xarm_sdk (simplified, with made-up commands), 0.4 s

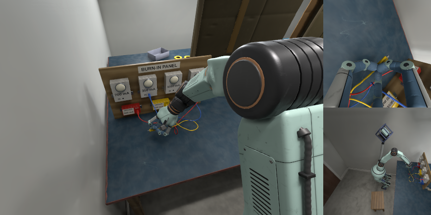R 483 96 862, 12 49 -86, 89 33 32, 1, tips 0 -7 133, 6 4 128, -8 7 133. Base. Head -16 43. Camera 62 187 1408, 70 -20 -68, -28 -96 0
arm.set_servo_cartesian([482.5, 96.1, 861.8, 159.8, -23.5, 118.7])
arm.set_gripper_position(5)
arm.move_thumb(0.0, -7.0, 132.7)
arm.move_index(5.9, 4.4, 128.4)
arm.move_middle(-7.8, 7.5, 132.6)
base.move(0.0, 0.0, 0.0)
head.move(-16.0, 43.0)

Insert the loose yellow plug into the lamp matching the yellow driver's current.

arm.set_servo_cartesian([518.9, 144.2, 886.4, 168.9, -38.9, 73.7])
arm.set_gripper_position(0)
arm.move_thumb(0.0, 4.5, 124.7)
arm.move_index(-1.3, -0.9, 122.7)
arm.move_middle(5.2, -3.4, 120.7)
base.move(0.2, 0.0, 0.0)
